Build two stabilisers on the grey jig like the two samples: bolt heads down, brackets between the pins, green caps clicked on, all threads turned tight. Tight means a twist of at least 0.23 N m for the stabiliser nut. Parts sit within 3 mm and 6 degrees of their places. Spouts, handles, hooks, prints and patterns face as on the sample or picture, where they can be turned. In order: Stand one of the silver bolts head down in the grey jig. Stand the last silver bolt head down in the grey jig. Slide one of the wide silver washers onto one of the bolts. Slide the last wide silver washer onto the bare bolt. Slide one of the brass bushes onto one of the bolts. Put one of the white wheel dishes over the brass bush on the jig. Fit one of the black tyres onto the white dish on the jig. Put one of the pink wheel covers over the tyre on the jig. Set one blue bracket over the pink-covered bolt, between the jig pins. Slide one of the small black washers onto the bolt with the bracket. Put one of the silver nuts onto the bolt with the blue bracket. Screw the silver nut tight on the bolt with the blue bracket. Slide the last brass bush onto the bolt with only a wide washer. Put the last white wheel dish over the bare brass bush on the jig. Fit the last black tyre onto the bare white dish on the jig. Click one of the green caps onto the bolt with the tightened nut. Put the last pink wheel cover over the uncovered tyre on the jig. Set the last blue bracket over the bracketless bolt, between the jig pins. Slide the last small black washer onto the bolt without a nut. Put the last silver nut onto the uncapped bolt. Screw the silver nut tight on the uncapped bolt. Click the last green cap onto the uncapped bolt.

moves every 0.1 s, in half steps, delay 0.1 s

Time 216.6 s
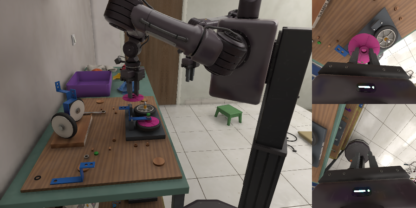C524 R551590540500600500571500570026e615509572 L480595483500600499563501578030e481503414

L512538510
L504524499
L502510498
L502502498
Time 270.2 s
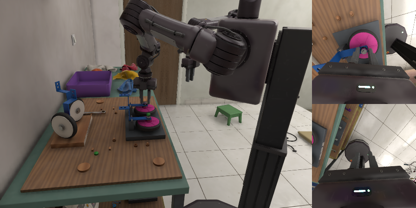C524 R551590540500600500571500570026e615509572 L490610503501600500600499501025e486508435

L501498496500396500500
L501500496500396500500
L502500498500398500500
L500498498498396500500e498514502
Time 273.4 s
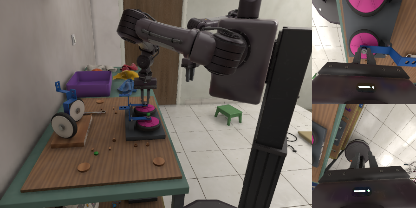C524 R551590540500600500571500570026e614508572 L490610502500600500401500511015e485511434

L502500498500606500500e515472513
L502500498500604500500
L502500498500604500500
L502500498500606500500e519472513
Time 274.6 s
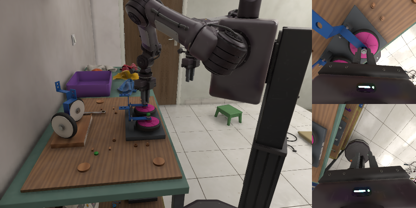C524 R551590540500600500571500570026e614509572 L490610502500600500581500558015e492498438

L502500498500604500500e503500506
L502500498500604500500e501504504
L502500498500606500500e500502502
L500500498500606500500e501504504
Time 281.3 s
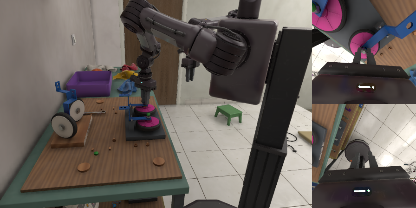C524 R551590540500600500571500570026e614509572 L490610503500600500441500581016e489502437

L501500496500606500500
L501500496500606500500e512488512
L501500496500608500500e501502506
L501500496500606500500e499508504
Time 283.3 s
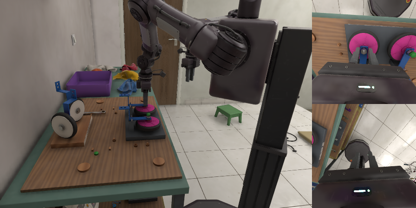C524 R551590540500600500571500570026e614508572 L490611502500600500509500400026e494496440

L500498498
hold
hold
hold
L502498498500470500500
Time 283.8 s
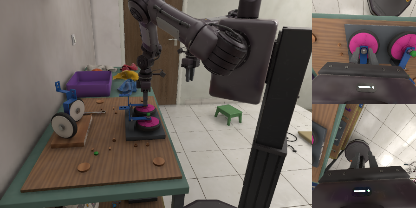C524 R551590540500600500571500570026e614508572 L490610502500600500509500400026e494496440

L501498496500440500500
L499498496500418500500
L502500498500402500500
L502500498502396500500
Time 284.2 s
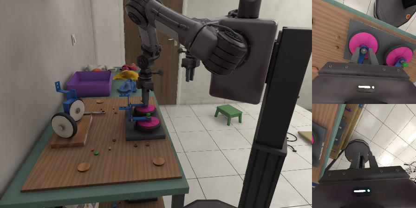C524 R551590540500600500571500570026e614508572 L490610502500600500555500417026e490501438

L502498498500394500500
L499498496500394500500
L502500498500396500500
L502500498500396500500
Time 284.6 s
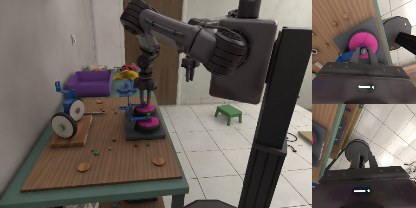C524 R551590540500600500571500570026e614508572 L490610502500600500598500483026e486508435

L502498498500394500500
L502498498500394502500
L502498498500396502500
L499500496500396500500e498512500
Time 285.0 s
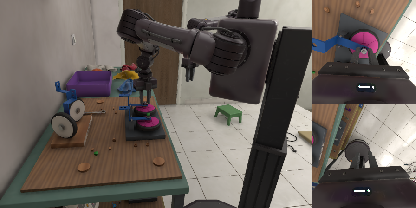C524 R551590540500600500571500570026e614508572 L490610502500600500581500559026e484515433

L499500496500394500500e500504502
L502498498500394500500e503498506
L502498498500394500500e500504502
L502498498500396500500e503498506
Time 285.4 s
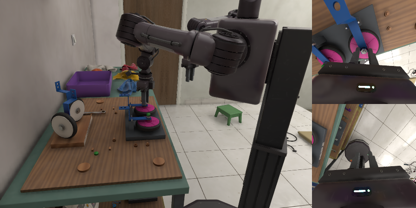C524 R551590540500600500571500570026e615509572 L490611502500600500523500597026e484515433

L501500496500396500500
L502498498500394500500e500502502
L501500496500394500500e503498506
L502498498500394502500e503496506
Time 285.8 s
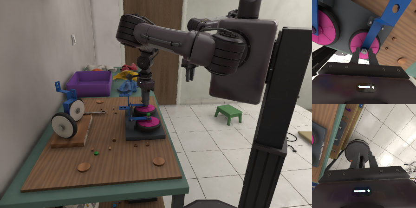C524 R551590540500600500571500570026e614509572 L490610502500600500437500578026e483515433

L502498498500394500500e501506504
L500498498500394500500e500504502
L499500496500394500500e503498506
L502498498500396500500e500502502
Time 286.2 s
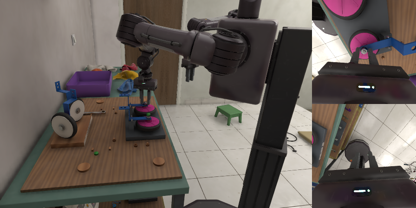C524 R551590540500600500571500570026e615509572 L490611502500600500400500508026e484515433

L501498496500398500500e500502502
L501498496500414500500e503498504
L502498498500436500474
L502500498500460500500
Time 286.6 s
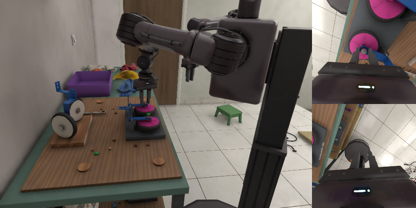C524 R551590540500600500571500570026e615509572 L490610502500600500418500442026e484515433

L502500498500480500500
L502498498502492500500
hold
L501498496500500500500
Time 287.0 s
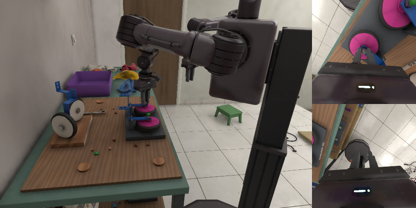C524 R551590540500600500571500570026e615509572 L490611502500600500428500431016e483516433

hold
hold
hold
L502498498500528500500
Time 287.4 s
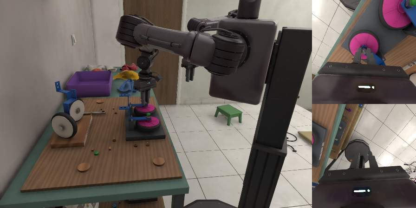C524 R551590540500600500571500570026e615509572 L490610502500600500428500431015e483516433

L502498498500560500500e508482511
L502498498500582500500
L502498498500594500500
L502498498500600500500e512472510
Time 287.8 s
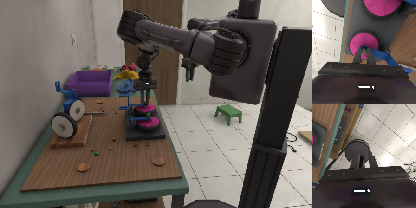C524 R551590540500600500571500570026e615509572 L490611502500600500402500482015e485512434

L502498498500602500500
L502498498500604500500
L501498496502602500500e514472512
L501498496502602500500
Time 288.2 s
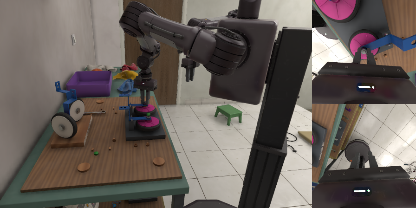C524 R551590540500600500571500570026e615509572 L490611502500600500418500557015e488505436

L502498498500602500500
L502498498500602500500e521474516
L502498498500602500500
L501498496500602500500e510490508
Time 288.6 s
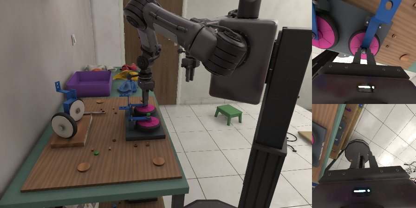C524 R551590540500600500571500570026e615509572 L490611502500600500482500598015e492499438

L501498496500602500500e498504502
L501498496500602500500e496508501
L501498496500602500500
L501498496500602500500e503500506
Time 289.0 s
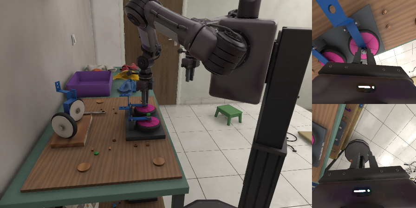C524 R551590540500600500571500570026e614508572 L490611502500600500557500582015e492498439

L501498496500604500500e498508502
L501498496500602500500e501506504
L501498496498602500500e501504506
L501498496498602500500e504502509
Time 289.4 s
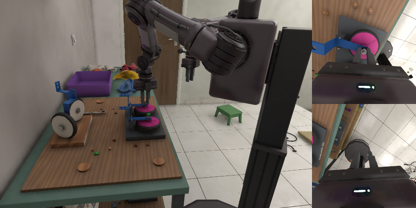C524 R551590540500600500571500570026e615508572 L490611502500600500598500518015e492498438

L501498496500602500500e503500506
L501498496500604500500e503502504
L501498496498604500500e501506504
L501498496498602500500e499508504
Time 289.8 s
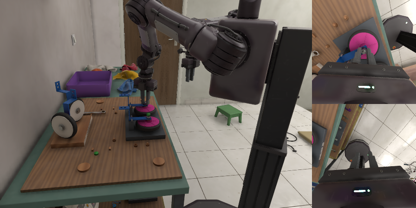C524 R551590540500600500571500570026e615509572 L490611502500600500582500443015e492498438

L501498496500596500500
L501498496500576500500e505498507
L501498496498554500500e496510503
L501498496498544500500
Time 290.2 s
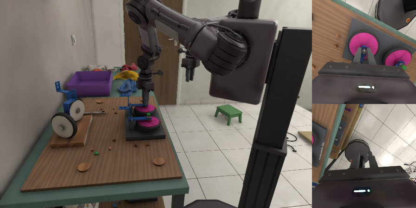C524 R551590540500600500571500570026e614509572 L490611502500600500537500407015e492498438

L501498496500542500500
L501498496500542500500
L499498496498540500500
L500498498498526500500
